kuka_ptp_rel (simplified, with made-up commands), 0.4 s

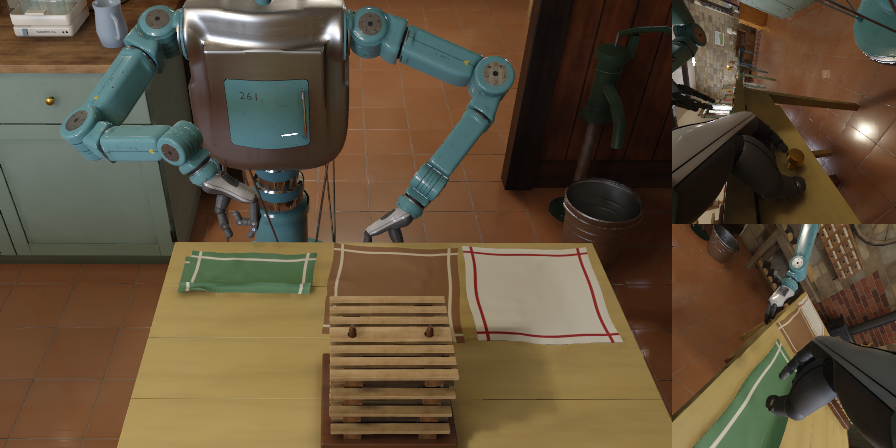R joints 71 30 -62 103 72 -67 -32, 515 -35 875, 25 -1 -97, 1 100 -1, 16, tips 15 25 124, 15 69 125, 6 43 74. L joints 58 73 -88 110 91 -12 -83, 454 269 723, 57 0 -82, 0 100 0, 28, tips 16 -17 124, 15 -76 126, 7 -44 74. Torso joints 229. Base. Camera 1622 161 1779, -78 0 -62, 0 100 0

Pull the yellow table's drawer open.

R: GRIP(16.6)
L: PTP_REL {A1 -0.39, A2 -0.68, A3 0.12, A4 -0.95, A5 1.16, A6 0.18, A7 -1.41}
L: GRIP(26.8)
L: SET_thumb({thumb_x -0.6, thumb_y -1.7, thumb_z 0.0})
L: SET_index({index_x -0.6, index_y 0.2, index_z -1.0})
